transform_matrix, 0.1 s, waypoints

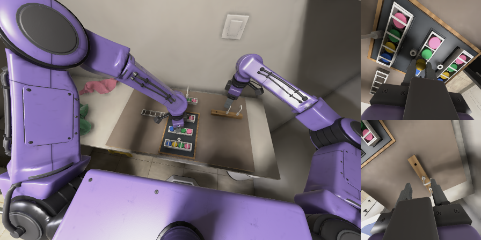R 556 -179 140, 0 0 -100, 93 -36 0, 51. L 403 70 64, -1 0 -100, -95 -32 1, 26. Base. Head 9 59. Camera 117 10 629, 51 8 -86, 15 -99 0
right matrix: 0.362 0.932 -0.001 0.556 0.932 -0.362 -0.001 -0.179 -0.002 0.000 -1.000 0.140; gripper: 0.051
left matrix: 0.324 -0.946 -0.005 0.403 -0.946 -0.324 -0.002 0.070 0.000 0.006 -1.000 0.064; gripper: 0.026
base: 0.000 0.000 0.000
head: 0.151 1.030

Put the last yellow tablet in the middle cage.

right matrix: 0.368 0.930 0.001 0.556 0.930 -0.368 0.000 -0.180 0.000 0.001 -1.000 0.140
left matrix: 0.329 -0.944 -0.001 0.404 -0.944 -0.329 -0.002 0.068 0.001 0.002 -1.000 0.051; gripper: 0.023
base: 0.000 0.000 -0.001
head: 0.152 1.029
